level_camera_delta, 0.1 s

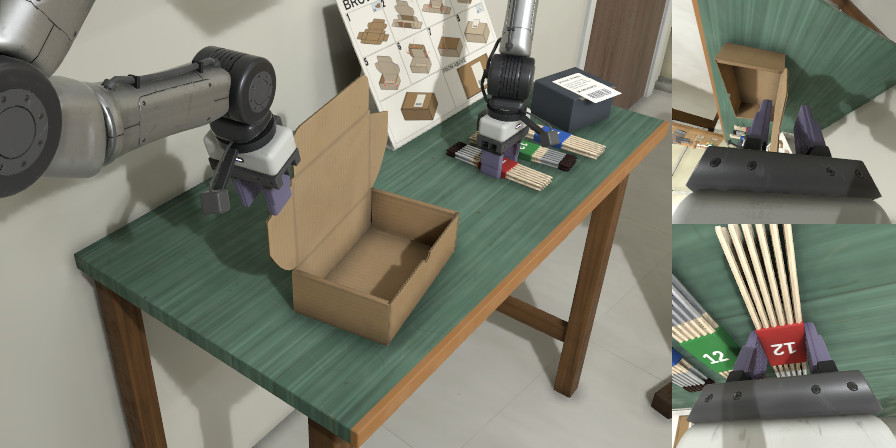R 298 756 1269, -1 100 -1, -66 -1 -76, 46. L -90 534 825, 14 96 24, -87 0 49, 30. Base. Camera 770, 0 58 82, 100 1 0

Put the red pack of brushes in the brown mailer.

R500460499500499500496 L500500500 B500500500
